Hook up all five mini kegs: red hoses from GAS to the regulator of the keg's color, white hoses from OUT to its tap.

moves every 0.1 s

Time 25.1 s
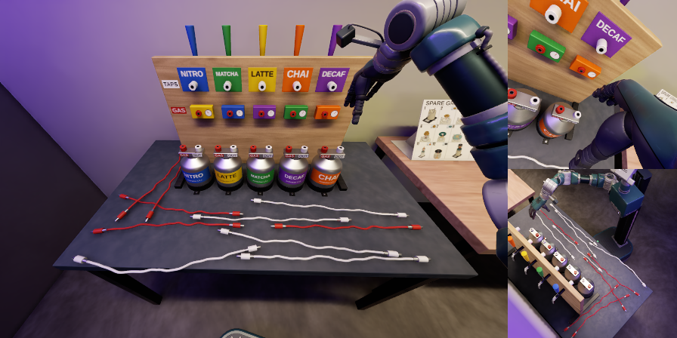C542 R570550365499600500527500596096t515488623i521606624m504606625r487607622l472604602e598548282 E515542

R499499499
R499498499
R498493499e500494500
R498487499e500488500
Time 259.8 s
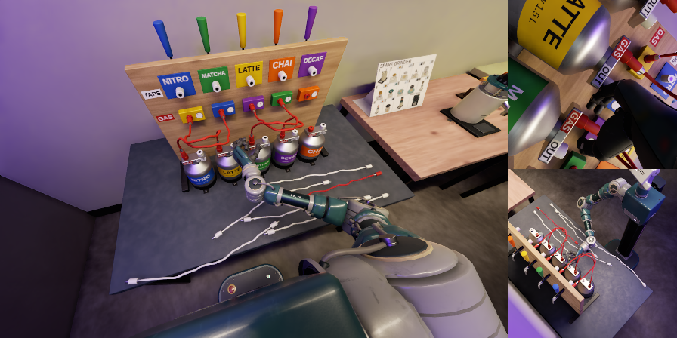C556 R498632368541504591409501541046t515516624i523577625m506578625r490541566l478539559e576619286 E484556

R491504469495500495500
R492504470492500492500
R494506472488499489500i501501500
R497507474484498485500e500497506
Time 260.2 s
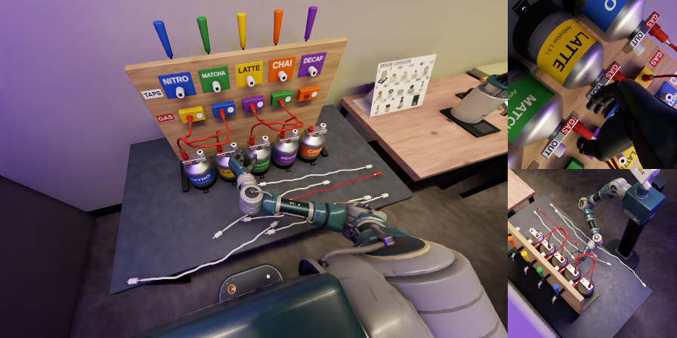C556 R495635356541513590410519538046t515516624i524577626m506578625r490541566l478539559e575621283 E484556

R499509475481497483500e499495510
R501510476480497482500e497495511
R503511477480495481500
R505513478479494482500
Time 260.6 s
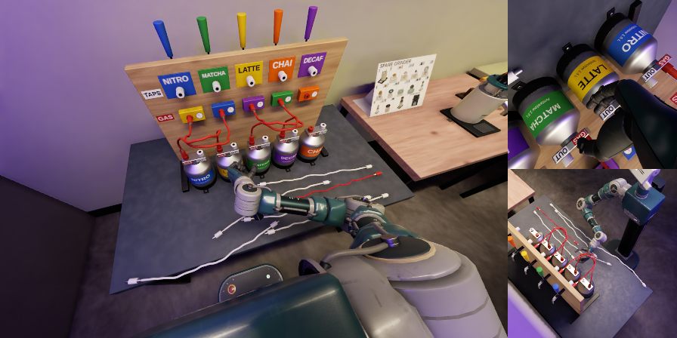C556 R495640347541526588416549524046t515516624i524577626m506578625r490541566l478539559e574618288 E484556

R507514479479493483500
R509514479479491484500
R512515481479490485500
R514516484478489486500
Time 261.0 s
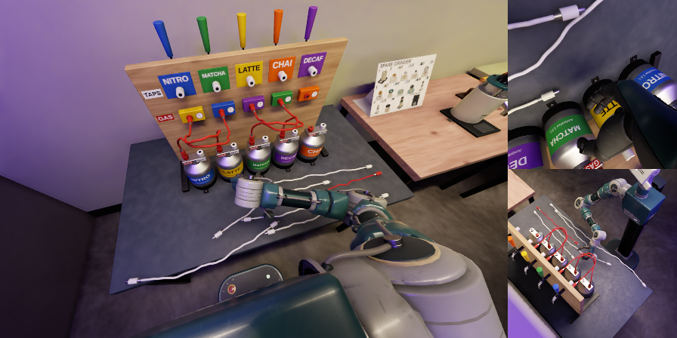C556 R500648337537546581432573490046t515516624i524577626m506578625r490541566l478539559e575615292 E484556

R516516486478487487500
R517516488479485489500
R519516490479484491500
R520516492479484492500
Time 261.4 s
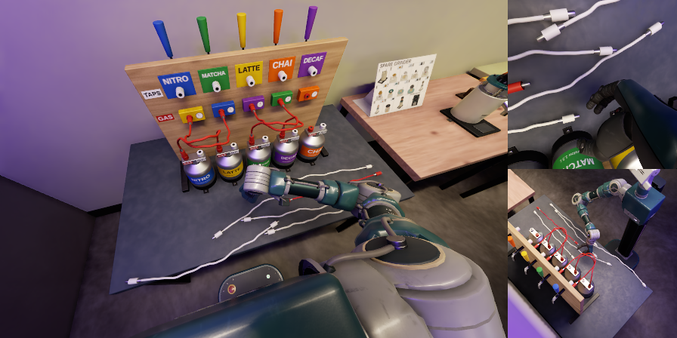C556 R508656332528565570451573452046t515516624i524577626m506578625r490541566l478539559e580609294 E484556

R521515494479483494500
R521514495479481496500
R521512497479481498500
R521511498480481499500
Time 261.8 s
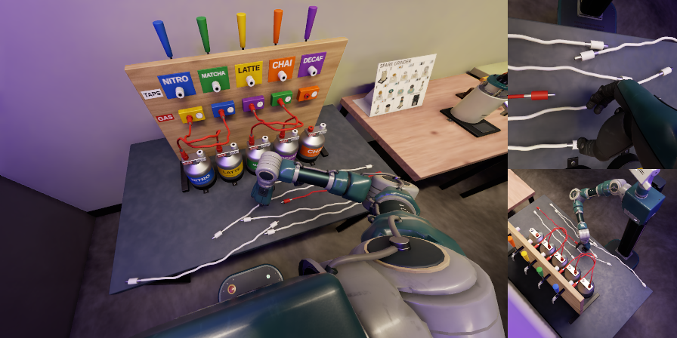C556 R517662329514584553473555421046t515516624i524577626m506578625r490541566l478539559e586603296 E484556

R520511499480480501500
R520511500480480502500
R520510501480480503500
R520509501480480505500
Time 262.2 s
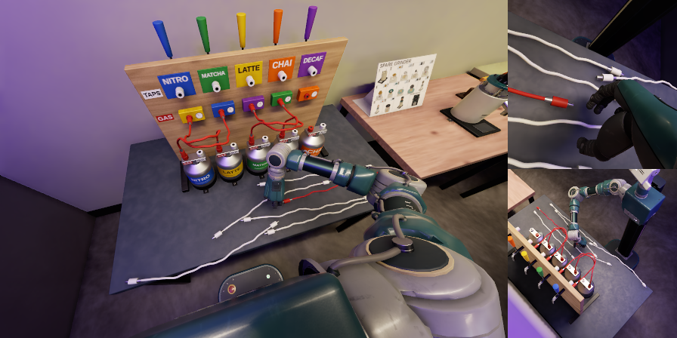C556 R525667329498596527498527404046t515516624i524577626m506578625r490541566l478539559e588599297 E484556

R521508500481481506500
R522506500483482505500
R522501500485484505500
R518494498488488504500
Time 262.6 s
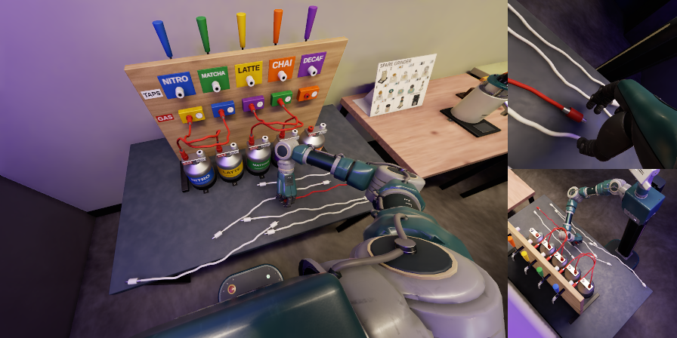C556 R534669328485599500522503402046t515516624i524577626m506578625r490541566l478539559e587598299 E484556

R514491497492492503500
R507497497496495502500
R503504497
hold
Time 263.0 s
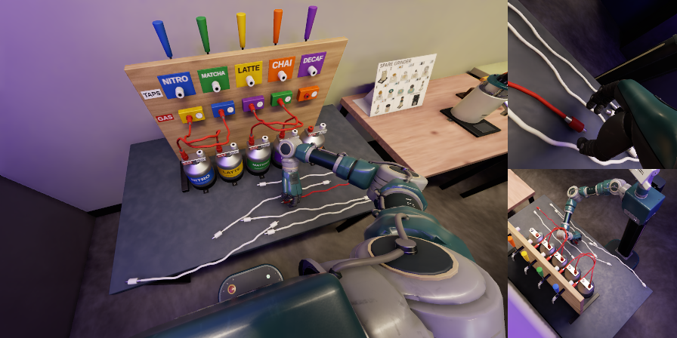C556 R537668327483598493528498404046t515516624i524577626m506578625r490541566l478539559e588597299 E484556

hold
hold
R500506499500499499500t500504500i500495500m500495500
R501512499t500510500i500490500m500490500
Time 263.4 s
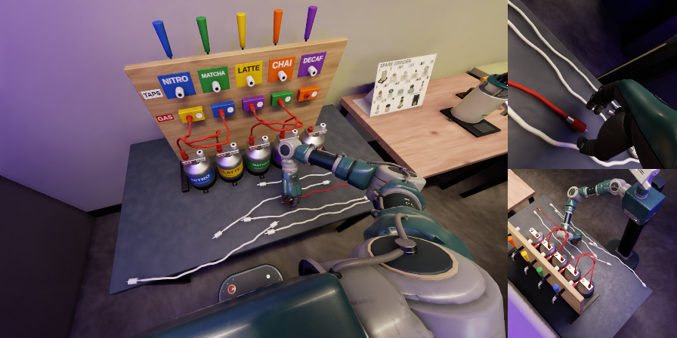C556 R537670327484598493528498404042t515518624i524575626m506575625r490541566l478539559e588597299 E484556

R501514499500499499500t500504500i499498500m500498500
R501512499500499499500t501517497i499492499m500493498r500500498l501500499
R500510498t500502500i500496500m500496500r500499500l501500500
R500508498t500502500i500495500
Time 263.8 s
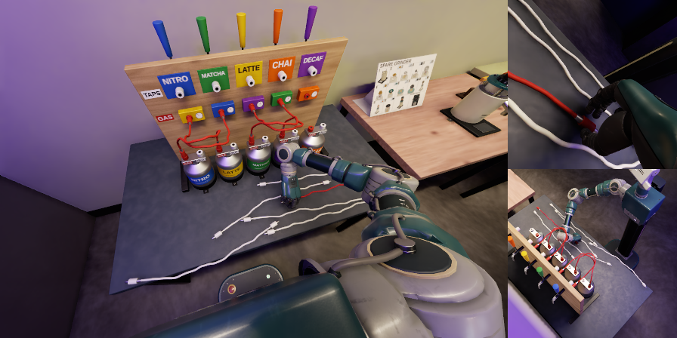C556 R538676327485599493529497404023t515529623i524567625m506568625r490540565l479539559e586600299 E484556

R499506499t500497501i500499500m500500501r500500501
R499505499t501515496i499492498m500493497r500501498l500500499
Rt500500501i500499500m500498500r500501500l500500501
Rt500503499i500497499m500497499l500499500
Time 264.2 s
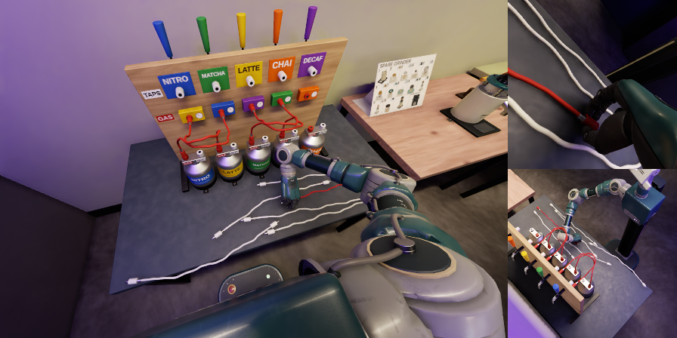C556 R538677327485599492529497404017t515532623i523564625m506564624r490541565l479539559e585600299 E484556

Rt500503499i500497499m500497499r500500497l500500498
Rt500497501i501501501m500501501r500499501l500500501
Rl500500501
R500501500t500495502i501502502r500500502
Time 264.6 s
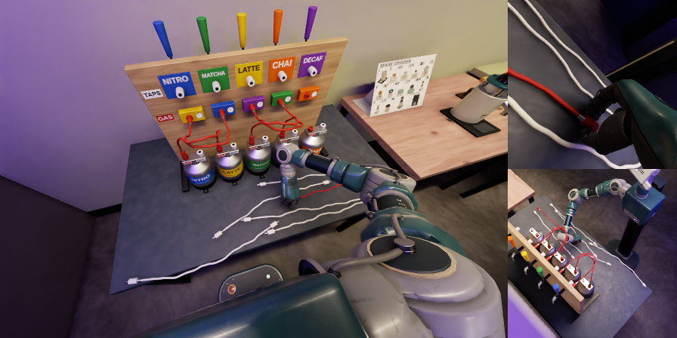C556 R538677327485599492529497404020t515529624i524564625m506565625r490540566l479539560e585600300 E484556

Rt500498500i500503501
Rt500505500i500496500m500495500
Rt500506500i500495500
Rm500494500
Rt500502499m500498499
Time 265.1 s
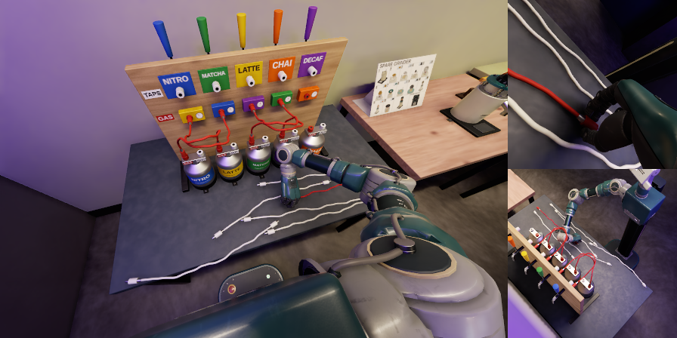C556 R538677327485599492529497404015t515531625i524562626m506561626r490540566l478539560e585600300 E484556

Rt502518494i499491497m499491496r500500498l500500498
Rt503531487i498485494m499486493r500500497l501500497
Rt504534484i497482492m499483491
Rm499483491r500500497l501501497
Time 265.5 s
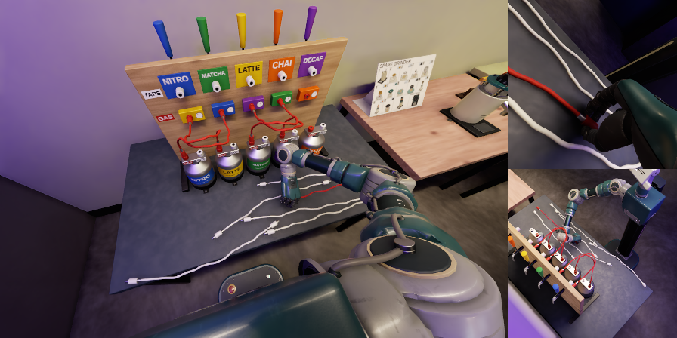C556 R538677327485599492529497404011t515534624i523561625m506560625r490540563l479539557e585600300 E484556

Rt504532485r500500497
Ri498482493l501500498
Rt503531485m499483492r500500497l500500498
Rt503530486i498483493m499484492l500500498
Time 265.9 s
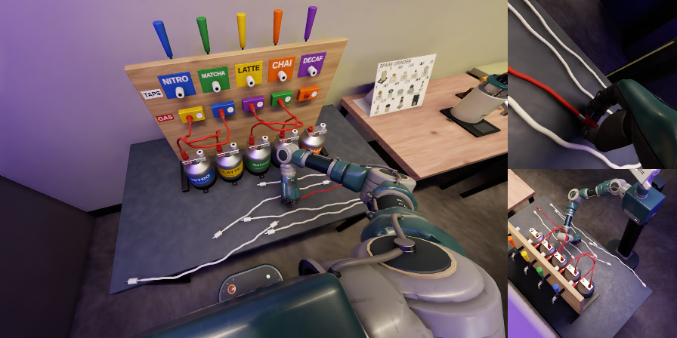C556 R538677327485599492529497404011t515534624i523561625m506560625r490540560l479540555e585600300 E484556

Rt503529487i498484494m500484493r500501497l500500498
Rm500485493l500501498
R499501499t503528487
R499497500t502527488i497485495r499501499
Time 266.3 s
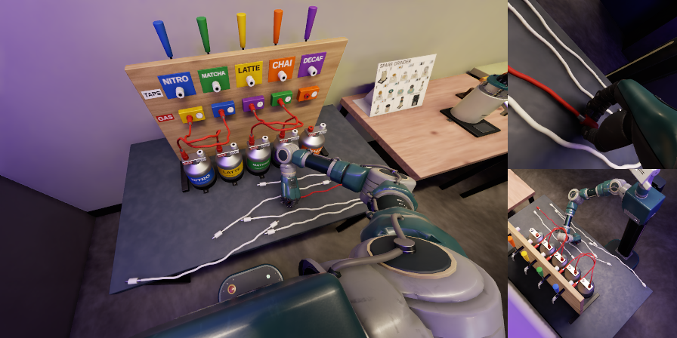C556 R538677327485599492529497404011t515534624i524561625m506560625r490541557l479541552e585600300 E484556

R500491500
R500482499t502524490i497487495m499487494r500501499l500501499
R499476499501501499500t501518494i499490497m500490496r500501499
R499470500502503499500
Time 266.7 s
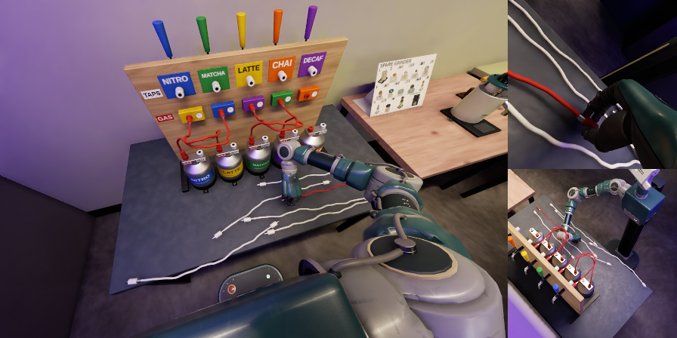C556 R538670327485599493529498404012t515534624i523561625m506560625r490542556l478542551e587598299 E484556

R500465502503505499500r500501499
R501460503506508498500i498491497m499491496
R501457504508512497500
R502455506510516496500t502521493i498490497m499490496
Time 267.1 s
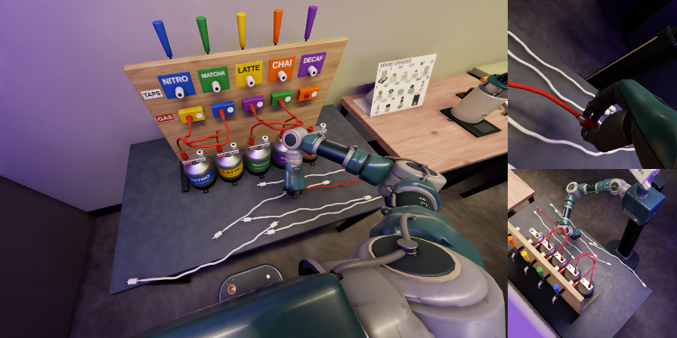C556 R538654329488599504517506402012t515533624i524560626m506560625r490543556l478542551e594591298 E484556

R503455508512519495500t502523491i498489496m499489495
R504454510513520494500t503526489i498487495m499488494
R505453513513521495500t503525490
R506453516513521495500
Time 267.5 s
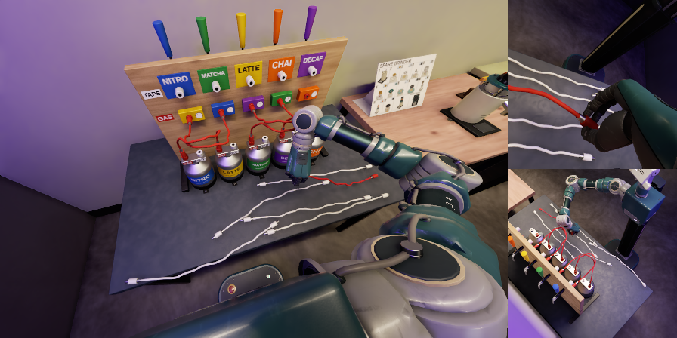C556 R541633335500597524488524404012t515533624i523561626m506560625r490543556l478542551e601582296 E484556

R509454519512521495500t503526489m500487494
R512456522511521495500
R514458524511520495500
R518462528510520495500
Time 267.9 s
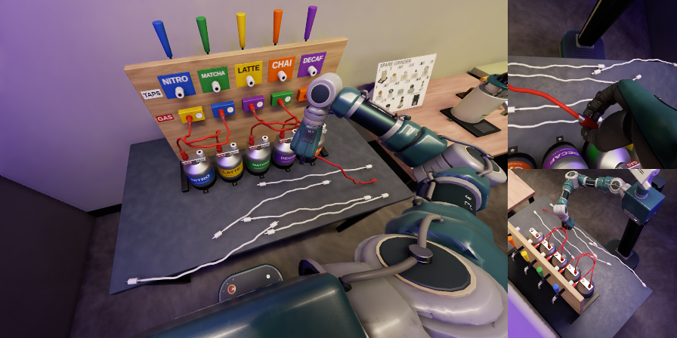C556 R546616343515592537465540415012t515533624i523560626m507560625r490543556l478542551e603575297 E484556

R521466531509520496500
R523473534509519496500m498488495
R524480537509518496500
R522490537507517496500
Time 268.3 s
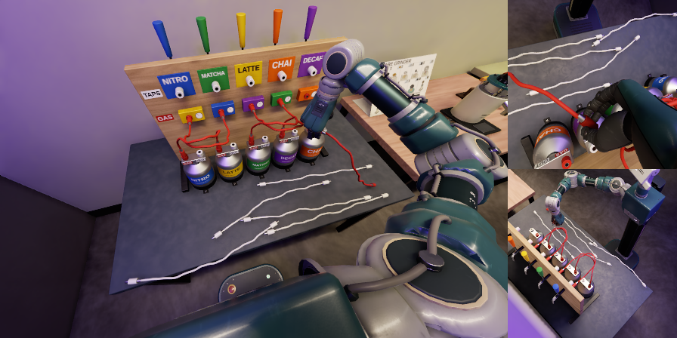C556 R558602360534584542444554438012t515534624i524561626m507560625r490543556l478542551e601571300 E484556

R518499537506515497500t502525490
R512508540506515497500
R507514544506515497500e480502519
R500514547506515497500e472503524
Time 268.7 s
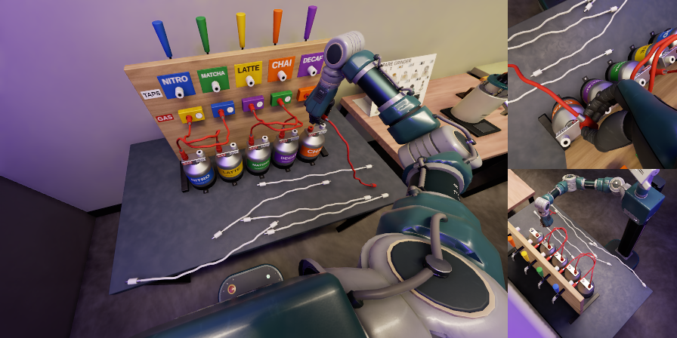C556 R565604378547579539433561457012t515534624i523561626m506560625r490543556l478542551e594572306 E484556

R494512547505513498500e466502527
R490509542504510499500
R490505537503507499500
R491502530502504499500
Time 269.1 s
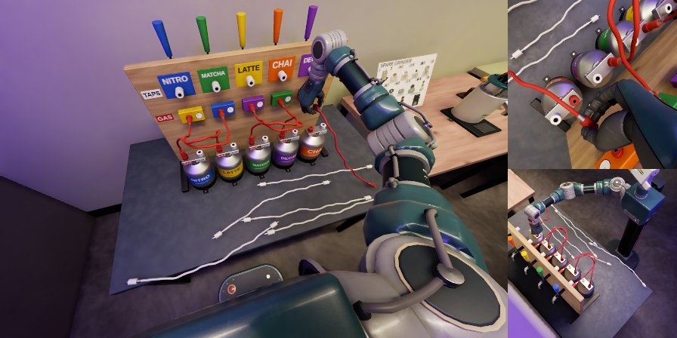C556 R563608395554577534428563471012t515534624i523561626m506560625r490543556l478542551e580571317 E484556

R492501525
R493501519501500499500
R494500513
R496499506t501521492i498488496m499490496
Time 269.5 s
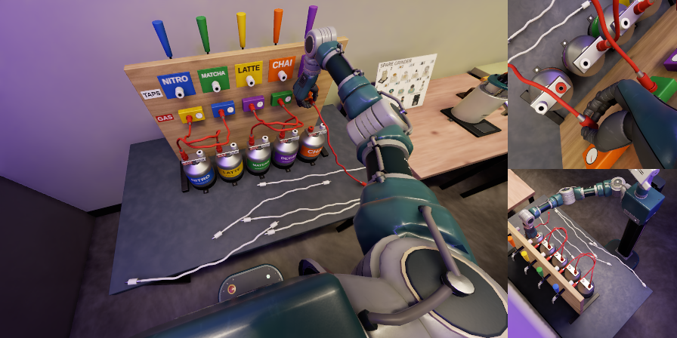C556 R561608406556576533428564474012t515534624i523561626m506560625r490543556l478542551e569568323 E484556

Rt500517494i499491497m500492497
hold
hold
hold
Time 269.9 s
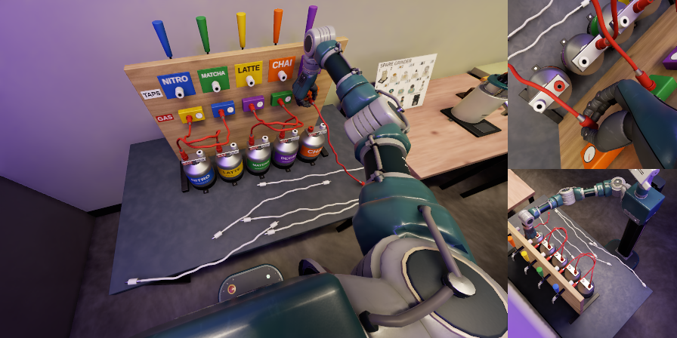C556 R560608407556576534428564474012t515533624i524561626m507560625r490543556l478542551e569568323 E484556

hold
R499500499501502500500
R499500501501504500500
R498499503
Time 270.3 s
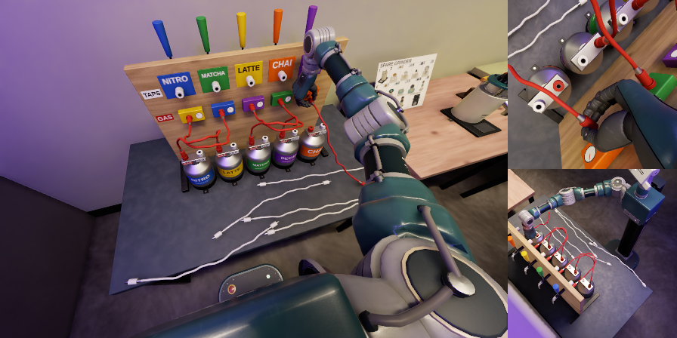C556 R560609408557576533427564477012t515533624i524561626m507560625r490543556l478542551e568568324 E484556

R497498503500501500500t501518493i498490496m499491496
R498499503
R498499502
R498498501t502521492i498490496m499491496
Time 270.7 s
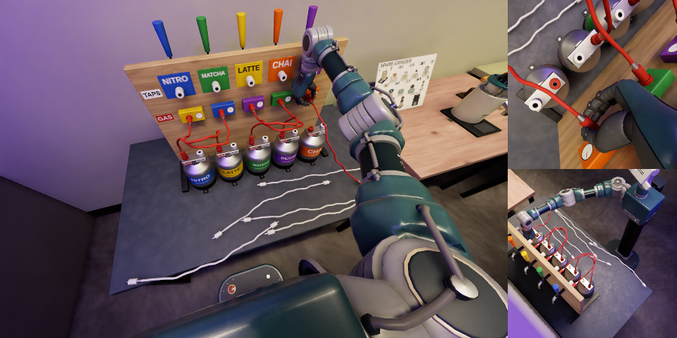C556 R560609410557576532427564477012t515533624i524561625m507560625r490543556l478542551e565567325 E484556

R499498500t502525490i498487495m499489495
Rt502528488i498485494m499487494
Rt503532486i497483494m499484493
Rt503533485i497482493m499484492
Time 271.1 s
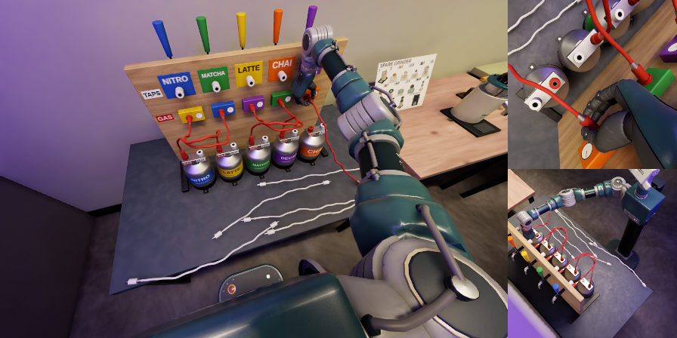C556 R560608410557576532427564477011t516534624i524561625m507560625r490543556l478542551e564566325 E484556

Rt503536482i496481492m498482491
R499499501503497501500t504537481i497479491m498481491
R498499503506494502500t504538480m498481490
R498498507m498481490
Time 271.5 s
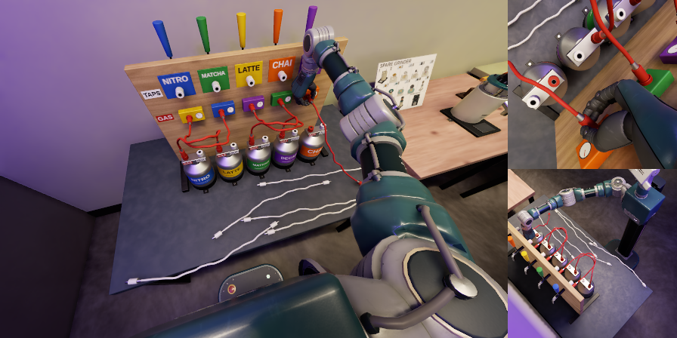C556 R560608411555575537427564477011t517534624i526560625m511560625r490543556l478542551e567568324 E484556

R497498509501500500500
R496498510
R496498510
R497498508501499500500
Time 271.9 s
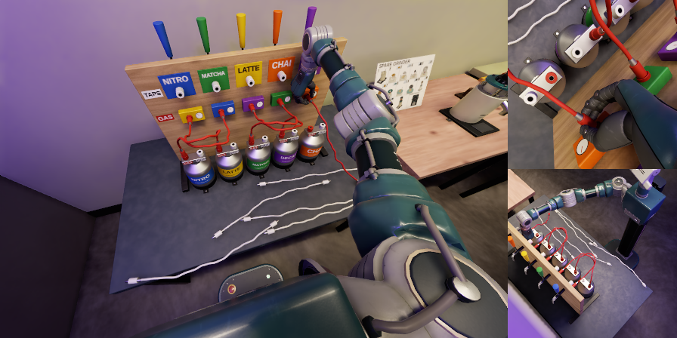C556 R559608414555575536427564477011t518535624i528561625m511561625r490543556l478542551e561565328 E484556

hold
hold
hold
R497499507
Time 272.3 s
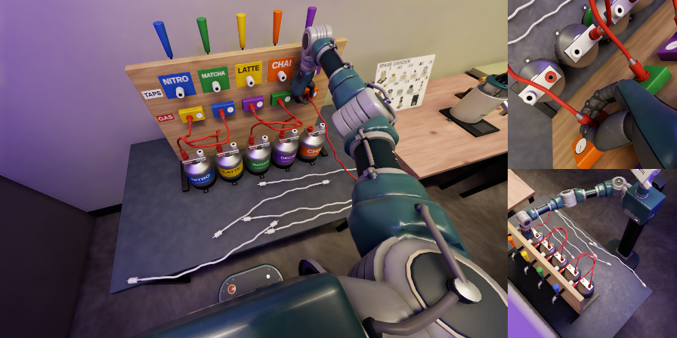C556 R559608415555575536427564476011t519535624i528561626m511561625r490543556l478542551e561565328 E484556

hold
hold
hold
hold
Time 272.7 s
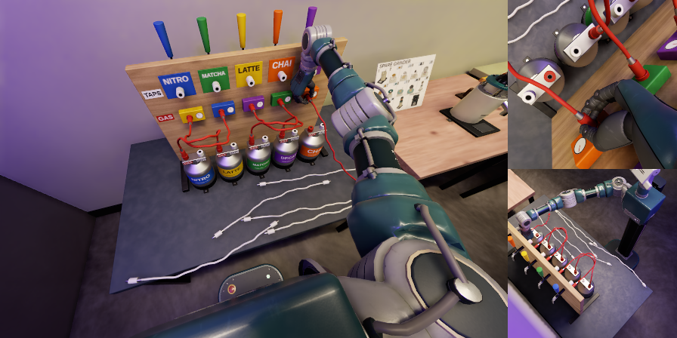C556 R559608415555575536427564476011t519536624i528562626m511561625r490543556l478542551e560565328 E484556

hold
R499500498
R500500493
R500500493t503537480i493480492
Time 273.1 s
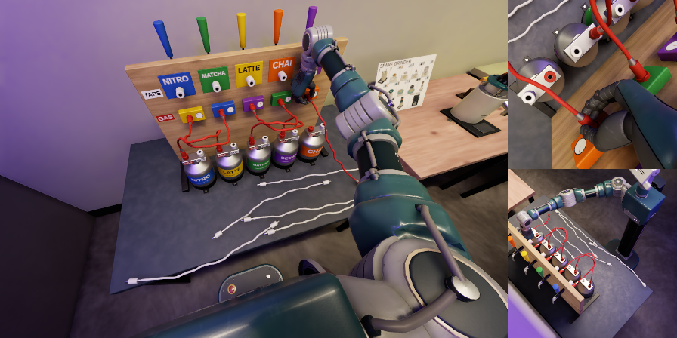C556 R559608413555575537427565477011t518535624i527561626m511561625r490543556l478542551e564567326 E484556

R499500494
hold
hold
R499498497500500500500 B500500500
hold
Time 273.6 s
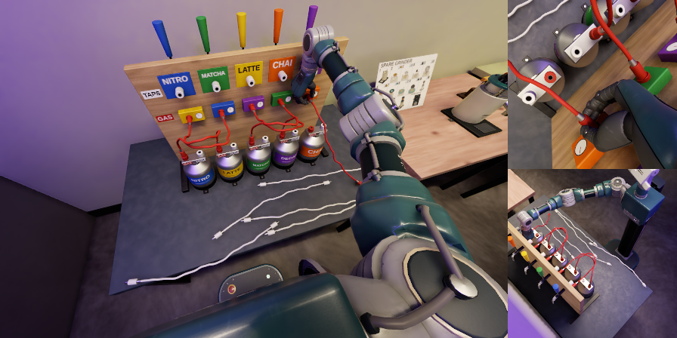C556 R559608412555575538427565477011t517535624i525561626m510561625r490543556l478542551e565567324 E484556

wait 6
Rt504537481i496481492
R499499497t501519493i498491497m497491496
Rt500499500i499500500m500499500
Ri500501500m500501500
Rt500499500i500502500m501502500
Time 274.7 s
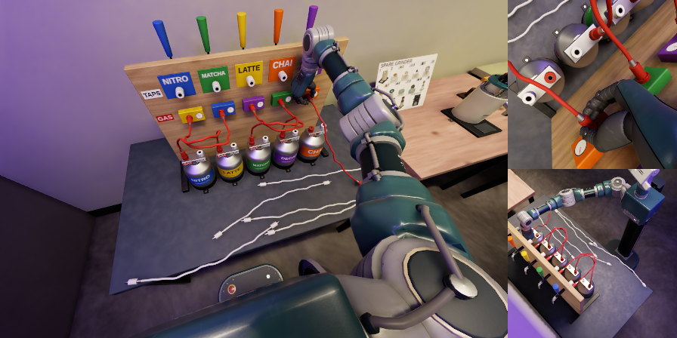C556 R559608412555575538427565477015t517532624i525562626m510562626r490543556l478542551e566567324 E484556

R500499498t500499500i500502500
Rt500498500i500503500m501503500
Rt500491499i499508499m500509499r500498503l500499501
Rt499487500i499512500m498512500r500498506l501498505
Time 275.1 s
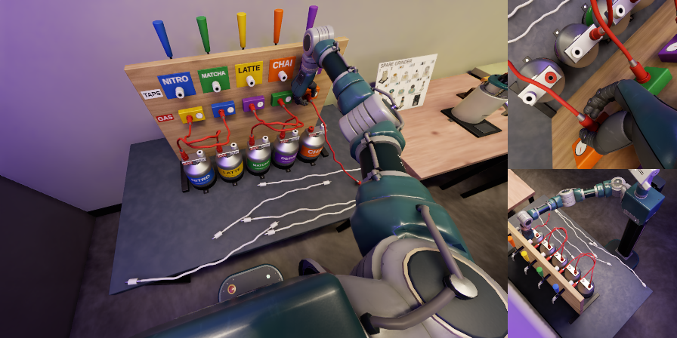C556 R559608412555575538427565477022t517529624i525566626m511566625r490542556l478542551e565567325 E484556

Rt499487500i500511500m497512500r500499505l500499504
Ri499507500m497507500r500499503l500499503
Rt499496500m498503500r500500502l501498503
Rr500500502l501498503
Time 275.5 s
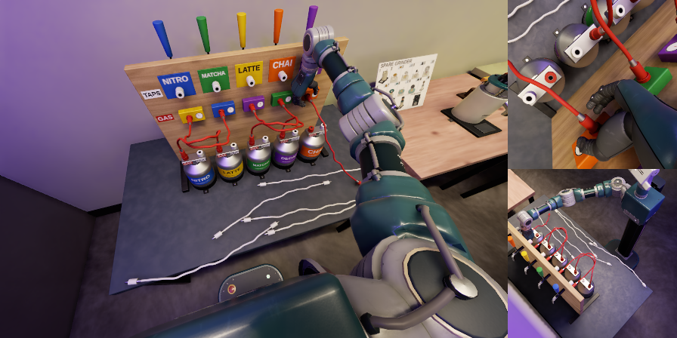C556 R559608412555575538427565477046t515517624i524578625m507577625r490540562l479539557e565567325 E484556

Rm499500500r500500502
Rr500500502
Rr500500502l500501501
Rr500500502
R497495495l500501501
R492490492
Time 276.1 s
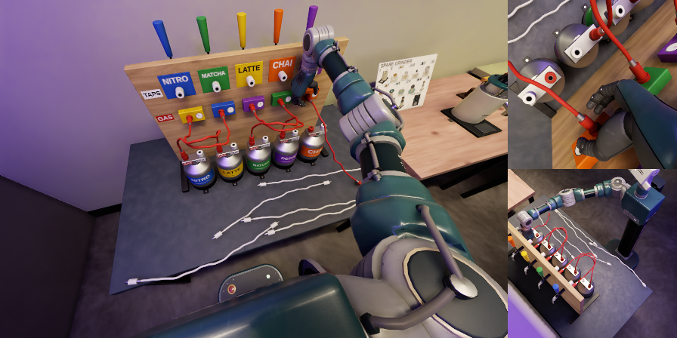C556 R559608412555575538427565477046t515516624i524578625m506577625r490540565l479539559e566567324 E484556

R490487486500501501500
R491487481501501502500
R495490477503502505500
R498494474506503509500
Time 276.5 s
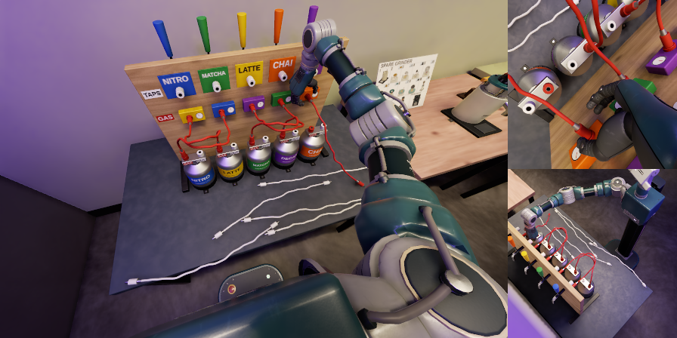C556 R556603405552576539424562480046t515516624i524578625m506577625r490540566l479539559e574570321 E484556

R500496471509505514500
R501497467511508517500
R500499464510510518500
R498501462508511517500
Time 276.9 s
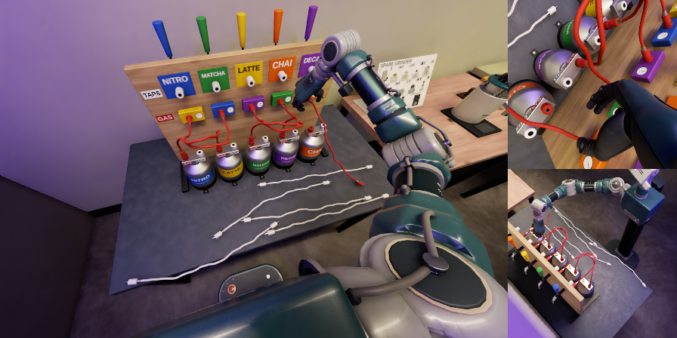C556 R555602393541579545413548495046t515516624i524578625m506577625r490540566l479539559e593577306 E484556

R497503471506510513500
R499506486503507508500
R506501488499508505500
R516491477495512504500
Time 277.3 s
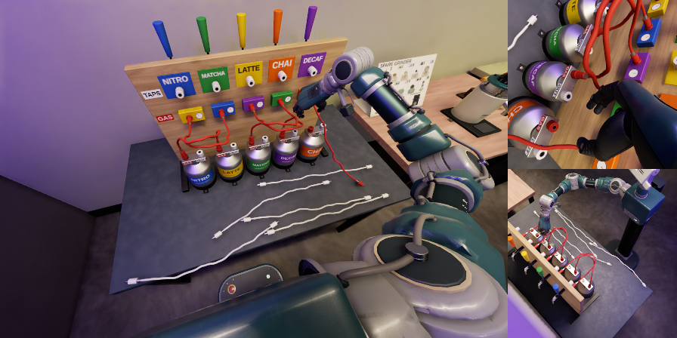C556 R555604383534583544406533511046t515516624i524578625m506577625r490540566l479539559e602577296 E484556

R520485466492514502500
R516486463488515498500
R509490467487513496500
R505493473488509496500
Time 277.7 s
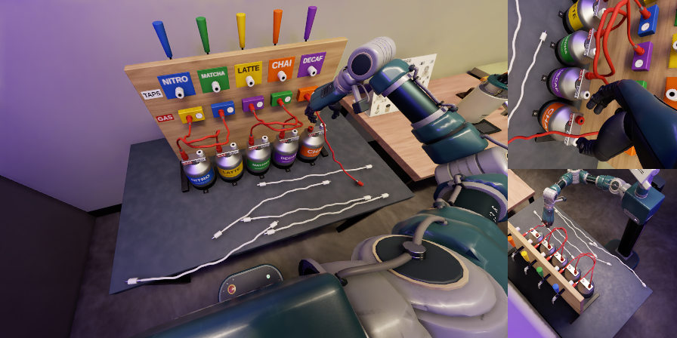C556 R562598368542588524410536526046t515516624i524578625m506577625r490540566l479539559e608571291 E484556

R504496477491505496500
R503497482
R501498488
R500498494499500500500
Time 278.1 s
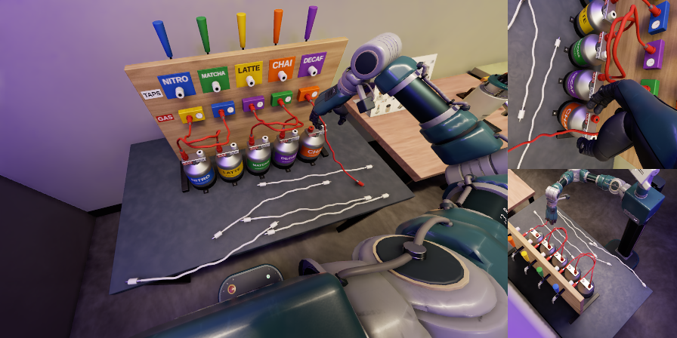C556 R564597360546588515413541527046t515516624i524578625m506577625r490540566l479539559e610569288 E484556

hold
hold
hold
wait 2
R500498499
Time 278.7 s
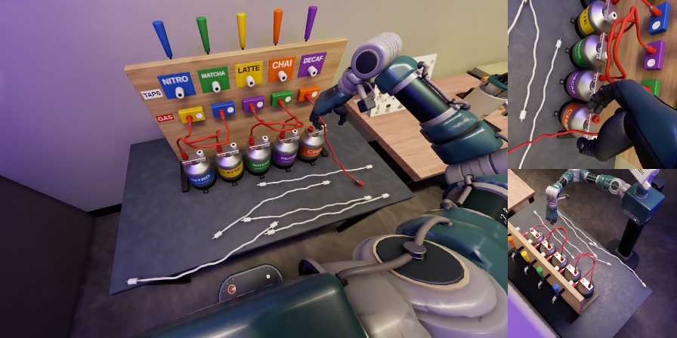C556 R564597360546588514413541526046t515516624i524578625m506577625r490540566l479539559e610569289 E484556

hold
hold
R500500499t500499500m500501500
R506504499t500495500i500505500m500505500
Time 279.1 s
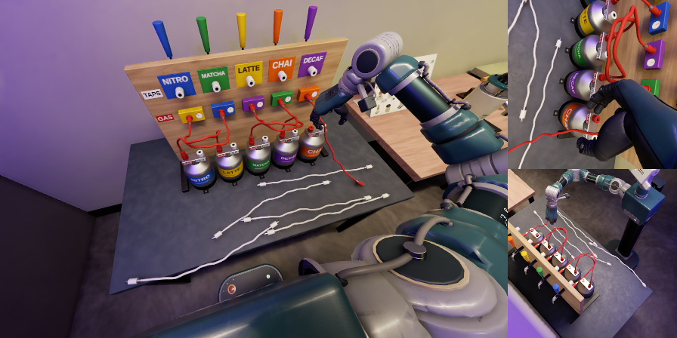C556 R565597360546588514413541526047t515516624i524578625m506578625r490540566l479539559e610569288 E484556

R511508500
R506504505
R496496511501500501500i500501500
R484487518502501505500
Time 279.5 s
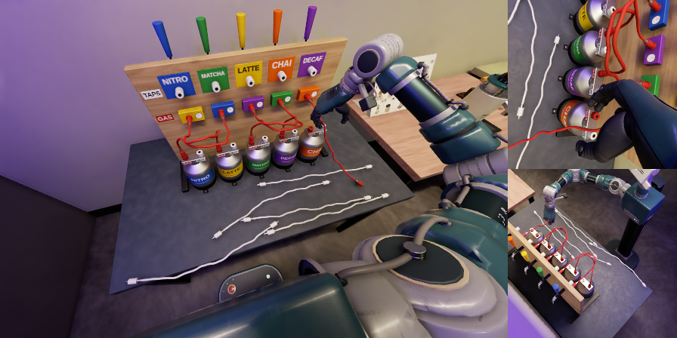C556 R566598364544588515412540527056t515511624i524582625m506582625r490540566l479539559e609569289 E484556

R478480522503501510500
R476477521505501516500e490504513
R477477519507501520500
R480477517509502524500
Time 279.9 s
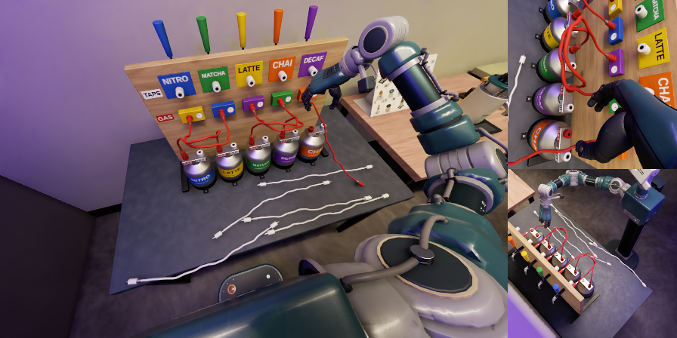C556 R555588374521595522406514531056t515511624i524582625m506582625r490540566l479539559e605572295 E484556

R481478516509503526500
R483479514509504527500
R485480512509505527500
R491481505508505523500
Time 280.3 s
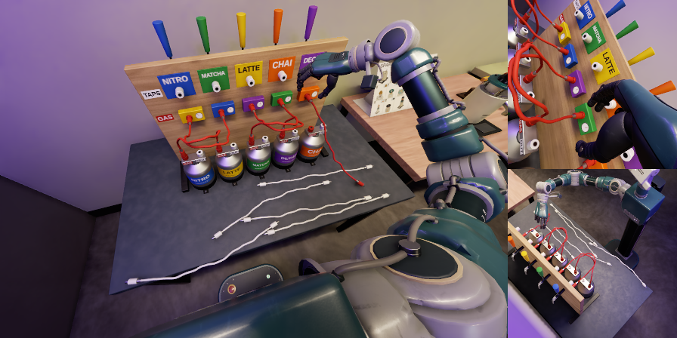C556 R547579381484593534411472536056t515511624i524582625m506582625r490540566l479539559e606575291 E484556

R497483498506504519500
R505490491505503516500e517495473
R511497487504503513500
R513499485503504512500e512506471
